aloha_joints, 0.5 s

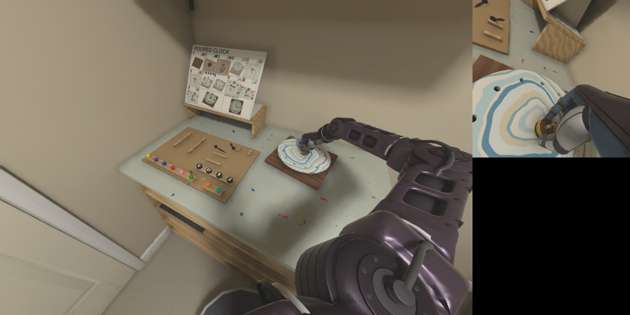R joints 99 95 -113 74 101 -40 -13, 392 -602 62, 0 1 -100, 97 -22 0, 11, tips 9 23 105, 15 54 106, 6 38 58, -9 35 52, -18 34 47. Torso joints 604. Base. Head -34 44. Camera 119 -50 530, 60 -40 -69, -56 -83 0
[1.731, 1.663, -1.980, 1.292, 1.770, -0.695, -0.229, 0.14, 0.009, 0.023, 0.105, 0.015, 0.054, 0.106, 0.006, 0.038, 0.058, -0.009, 0.035, 0.052, -0.018, 0.034, 0.047, 0.604, 0.000, 0.000, 0.000, -0.591, 0.760]

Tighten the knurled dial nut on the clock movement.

[1.731, 1.664, -1.979, 1.293, 1.768, -0.696, -0.227, 0.22, 0.012, 0.018, 0.104, 0.014, 0.060, 0.105, 0.006, 0.038, 0.057, -0.009, 0.035, 0.052, -0.017, 0.034, 0.047, 0.604, 0.000, 0.000, 0.000, -0.591, 0.760]
